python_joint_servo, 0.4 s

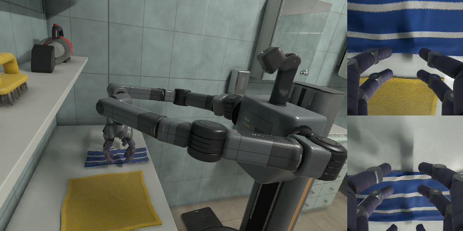R joints 70 66 -63 84 -99 98 16, 629 -399 907, 0 -1 -100, -100 0 0, 45, tips 22 -32 176, 22 32 176, -22 32 176, -22 -32 176. L joints 94 -13 -96 40 -83 88 -126, 628 -241 908, 0 0 -100, -100 0 0, 45, tips 22 32 176, 22 -32 176, -22 -32 176, -22 32 176. Torso joints 553. Camera 690 588 1445, -32 -88 -35, -95 30 11
right.servo_j([1.227, 1.157, -1.102, 1.472, -1.730, 1.707, 0.274])
right.gripper.move(0.045)
right.move_thumb(0.022, -0.032, 0.176)
right.move_index(0.022, 0.032, 0.176)
right.move_middle(-0.022, 0.032, 0.176)
right.move_ring(-0.022, -0.032, 0.176)
left.servo_j([1.635, -0.233, -1.671, 0.706, -1.445, 1.539, -2.204])
left.gripper.move(0.045)
left.move_thumb(0.022, 0.032, 0.176)
left.move_index(0.022, -0.032, 0.176)
left.move_middle(-0.022, -0.032, 0.176)
left.move_ring(-0.022, 0.032, 0.176)
torso.move(0.553)

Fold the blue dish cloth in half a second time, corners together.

right.servo_j([1.223, 1.157, -1.103, 1.472, -1.731, 1.702, 0.274])
right.gripper.move(0.046)
right.move_index(0.022, 0.032, 0.175)
right.move_middle(-0.022, 0.033, 0.176)
left.servo_j([1.630, -0.236, -1.673, 0.699, -1.446, 1.535, -2.207])
